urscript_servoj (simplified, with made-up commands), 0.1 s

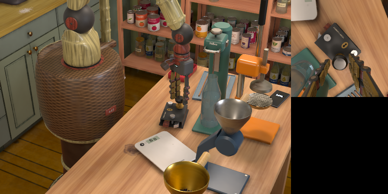R joints -22 6 39 107 0 28 -58, 448 165 92, 0 0 -100, -98 18 0, 51. Torso joints 262. Camera 1482 -1096 1116, -59 61 -53, 72 70 -1
servoj([-0.3757, 0.1062, 0.6822, 1.8619, -0.0058, 0.4844, -1.0051])
rq_move(157)
set_torso([0.262])

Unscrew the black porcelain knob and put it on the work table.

servoj([-0.3734, 0.1012, 0.6848, 1.8651, 0.0025, 0.4778, -0.5081])
